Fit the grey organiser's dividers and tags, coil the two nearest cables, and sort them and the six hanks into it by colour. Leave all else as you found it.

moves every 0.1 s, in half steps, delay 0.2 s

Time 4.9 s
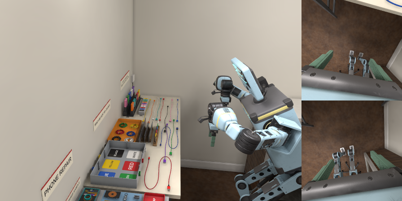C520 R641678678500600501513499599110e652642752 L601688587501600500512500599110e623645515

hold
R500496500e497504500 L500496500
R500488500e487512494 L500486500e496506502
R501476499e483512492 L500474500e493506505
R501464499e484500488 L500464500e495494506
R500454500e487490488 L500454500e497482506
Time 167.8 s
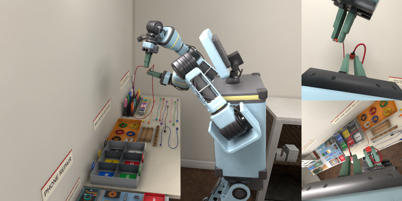C520 R500575589481597483532523592009e564566633 L500586605404479519519499598015e542559529

R586512486506464505500 L501504499
R584514490506464505500 L500504494
R571512510507464504500 L495504479
R557508535507464504500 L491500462
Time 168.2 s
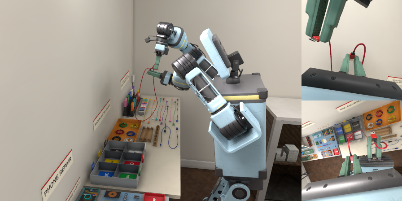C520 R516578586480596483505519598009e570565646 L500587605404479519520500598015e542559530

R539504565506464505500e536506565 L487500443
R526504588507464507500e545506570 L485496427
R522506598506468505500e543518571 L483490412
R523512596506476503500 L482482403
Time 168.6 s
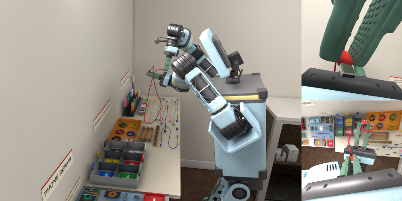C520 R527579595481597482477513597009e577567660 L498588596404479519520500598015e540556520

R529518588504486501500 L479470398
R530528581 L478466396e495492380
R531528579 L479460395
R531528576 L479460395e503512362
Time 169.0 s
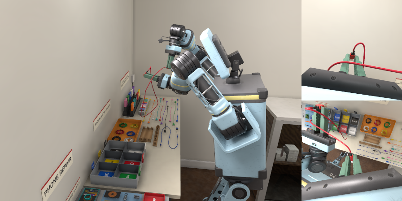C520 R532583615481597482462509592009e586574674 L494583575404479519520500598015e539552497

R531526573 L480456396e497536357
R531530573 L479460395e492562353
R529532575 L477462394e501576358
R531530576 L478460396e510586369
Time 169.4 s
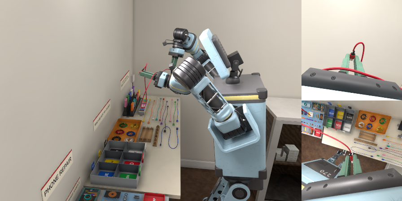C520 R539589631481597482463509592009e596582685 L490574553404479519520499598015e538559467

R532528578 L479458395e523590378
R531528576 L479458395e532592389
R531528576 L480458393e540590404
R529526569 L482462400e540580426
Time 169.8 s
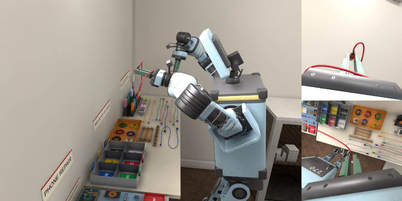C520 R546595648481597482463509592009e608590693 L485566531404479519520500598015e543578440

R519518544 L488478438
R507504517503500500500 L496490478
hold
hold
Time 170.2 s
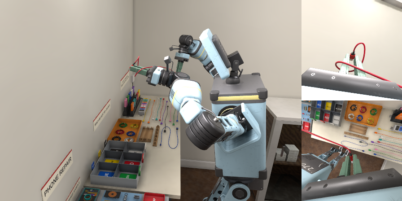C520 R551599659481597482462509592009e615595695 L482559514404478519520499598015e549589430

L499500501
hold
hold
R501498499
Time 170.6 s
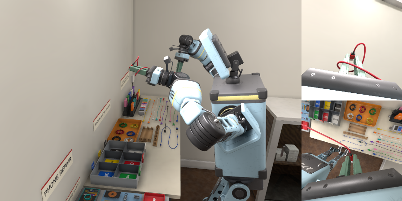C520 R551600659481597483462509592009e615594695 L482559514404478519520499598015e548589430

hold
hold
hold
hold
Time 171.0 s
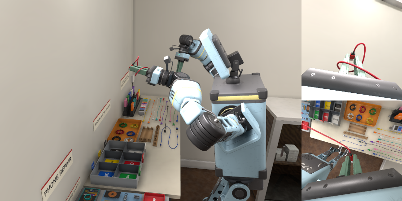C520 R551600659481597483462509592009e615594695 L482559514404478519520499598015e548589430

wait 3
R461486478494498513500 L505518542
R420472455489494527500 L507538585
R400466447490494534500e457484485 L505548605499500499500e436442583
R398464449491496537500e461484484 L505548605e441448592
R404462446495496538500 L511546601e443456599
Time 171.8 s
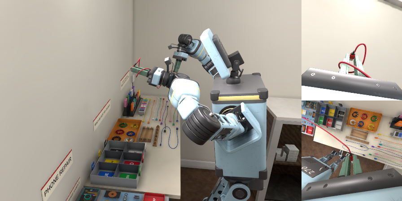C520 R540596653470593478459508591009e608592693 L483564525404478519520499598015e540582441

R409462445499496540500 L512544597
R408468447502498540500 L509546594
R408464450505500539500 L508542593e462478608
R410466451508502536500 L508542593e473476613
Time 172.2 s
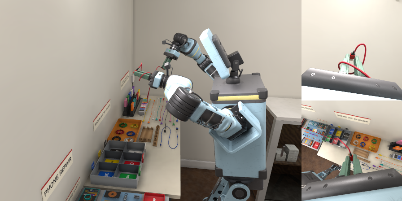C520 R520588642447581475455499589009e598590689 L485574547404479519520500598015e528574463

R412466451510502536500 L509542592e489466614
R415468451513502536500 L510542587e507456614
R418468450515504537500 L510538584e523452615
R422466452519504536500 L510536584e533456616
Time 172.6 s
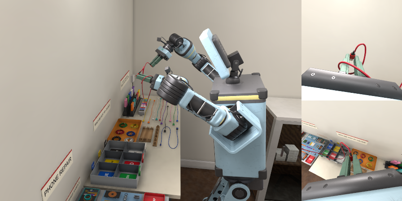C520 R500581631428566480459482589009e588587683 L487584567404479519520500598015e525567488

R425470451522504533500 L509538583e539468618
R435472444523502531500 L508534580e541476607
R449474438526498528500 L511528577499502499500e529494593
R471478431529494521500 L514522572
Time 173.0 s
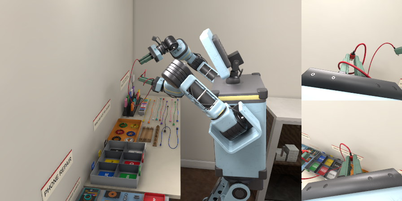C520 R484575621413549490468460586009e578583673 L489592585404479519519500598015e533560513

R495478425529490518500 L512516565
R530486430525492514500 L510508549
R561494444517494508500 L507506534
R580496462510496504500 L505502518
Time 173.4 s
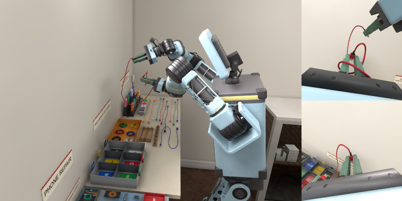C520 R479570606407536494471439574009e573579666 L491596599404480520520500598015e536563527

R585500477 L503500506
R587502484
R586502488e535480518 L498498493
R581502509 L495498479
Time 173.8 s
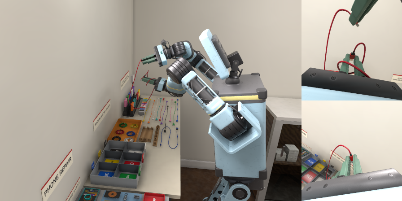C520 R496570598406534494472433569009e579575668 L492596603404480520520500598015e536564528

R573502533 L492496461
R547506564 L488498441
R527508586500502497500 L483492426
R515522591505510491500 L480478415
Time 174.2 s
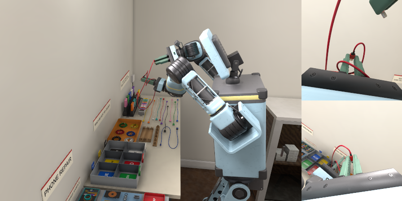C520 R513571602406534494472433569009e589575677 L491596597404480520520500598015e535561522

R513538584511518488500 L481462410
R511548566513524485500 L483452412e503478398
R510554552515528481500 L484448419e505486396
R507556546514530478500 L483444423e516486401
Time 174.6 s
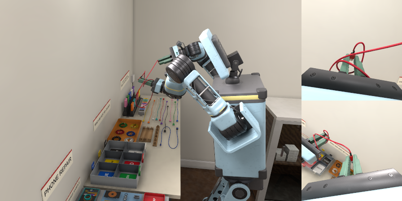C520 R517577621408539504474432568009e597580684 L487590579404480520520500598015e535556502

R505562548513530477500 L482444424e514498397
R507560549510528477500 L485442424e508514389
R507554546506526478500 L488444427e503530392
R504532528504516487500 L492464452e501526433
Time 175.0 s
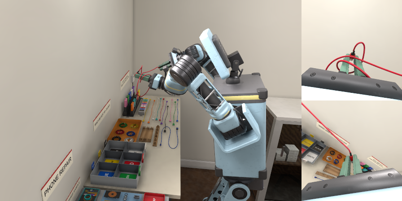C520 R518589631419552527477429567009e595580683 L483578562404480520520500598015e537556479

R500516508503506494500 L493490483500498500500e495514479
L499496501
hold
hold
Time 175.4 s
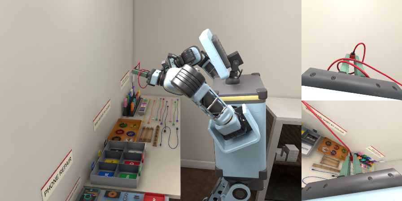C520 R519595636426557536478429567009e594579682 L482572554404479519520500598015e537559470

hold
L501498499
hold
R500500500
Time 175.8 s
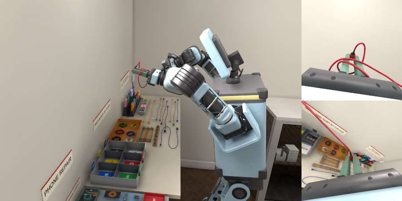C520 R519595636427557536478429567009e594580683 L482572554404480519520500598015e537559470

hold
R499500499
hold
R494496495497498500500 L500500500511504497518
R482490484493496505500 L500500500532508491500
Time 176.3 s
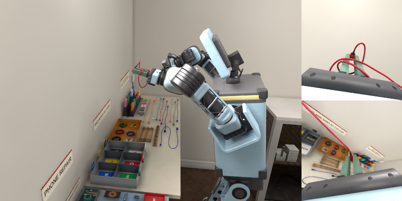C520 R519595636426557536478429567009e594580682 L482572554404480519520500598015e537559470

R473486476492494506500 L499502499548512489540
R470484473490492505500 L499502499552512487533
R474486472489490506500 L499502499552512487533
R480492468488490508500 L500502500555512487500e483526492
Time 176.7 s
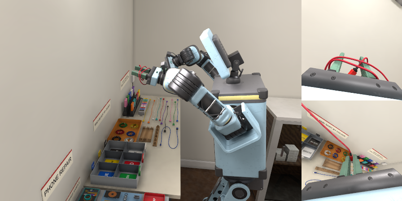C520 R514592631423557530477432570009e591579681 L482572554404481520525470592061e533564468

R485502465486490506500 L500502500559512486500
R491508462488490505500 L499502501560514484500
R495510461488490505500 L499500501560514484500
R494514459486490504500 L499502499559512486500
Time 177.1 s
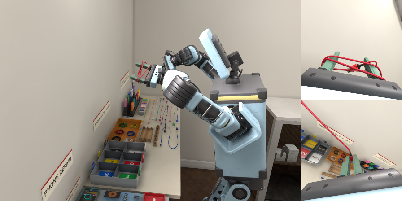C520 R511592624419555519475438574009e588581680 L482572554404483521527432568074e529571466

R492514461486488504500e491506498 L500502500559510486500e487526496
R491512459486488504500 L499502501560512484500
R491514459486490504500 L499500501560512484500
R491516457487490502500 L499502499560510484500
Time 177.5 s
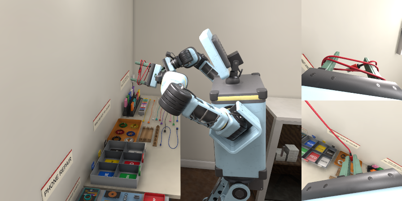C520 R509595615416554506470445578009e586583679 L482573554404485523521407529074e526577465

R491516454487488502500 L499502499560510484500
R492520452486488501500 L500502500560510484500e487526499
R491524454485490502500 L500502503560510484500
R489524455486490501500 L500502503560510484500
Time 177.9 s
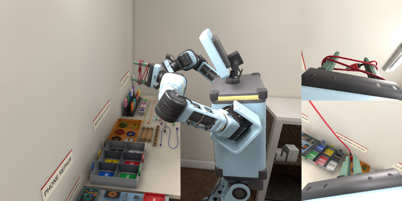C520 R507598606416553494465453581009e582586678 L481573554404487523509402484074e522584465

R485524457484488499500 L499502501559510483500
R481526461484488499500 L499502499559510483500
R482528463486490498500 L499502499561508483500e492524503
R484522467486490498500 L500500500561508483500
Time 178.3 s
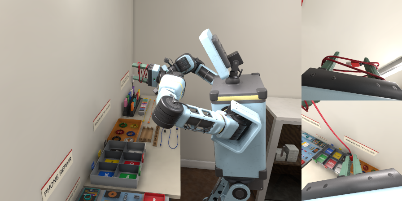C520 R504604596417552482458462582009e577591676 L481573554404489525494418443074e519590466

R489510474486490498500 L501500501559508483500
R498498485486488498500 L499506501559508483500
R504486490486488498500 L499502501560506481500
R504482493487488496500 L500500500560506481500
